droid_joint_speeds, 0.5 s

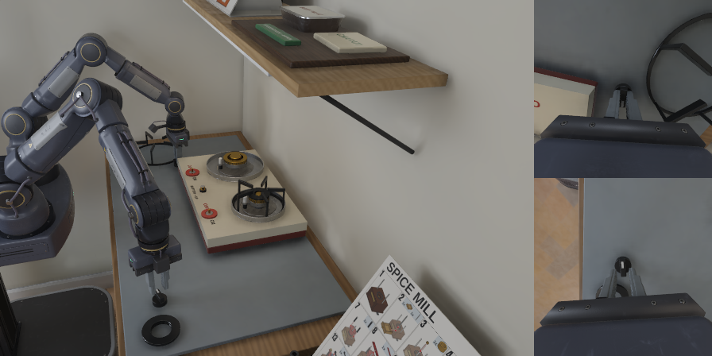R joints -4 46 -74 89 39 60 2, 388 -524 67, 0 0 -100, 96 27 0, 22. L joints -21 50 -23 81 -3 53 17, 552 154 49, 0 0 -100, -16 99 0, 11. Torso joints 474. Base. Camera 335 -1343 827, 31 81 -50, 94 -34 4

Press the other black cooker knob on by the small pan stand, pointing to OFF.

[0.00, 0.00, 0.00, 0.00, 0.00, 0.00, 0.00, 0.80, -0.19, -0.15, -0.08, -0.15, 0.02, 0.34, 0.31, 1.00, 0.000, 0.000, 0.000, 0.000]
